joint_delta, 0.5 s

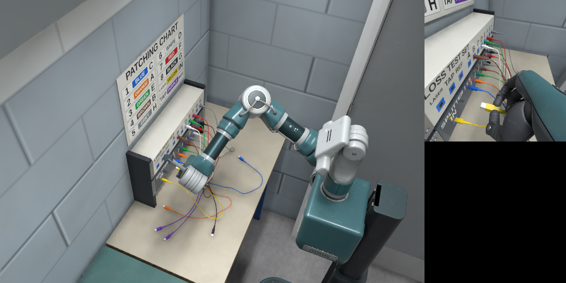R joints 117 7 -122 96 -96 102 4, 569 -43 228, 52 -11 -85, -9 -99 8, 0, tips 17 36 106, 18 56 109, 6 45 63, -10 43 56, -22 42 51. Torso joints 678. Base. Camera 146 774 1345, 25 -65 -72, -92 -39 4

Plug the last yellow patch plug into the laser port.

R463484480408439441415500t502513494i503486492m500500500r500500500l500500500 B500500500
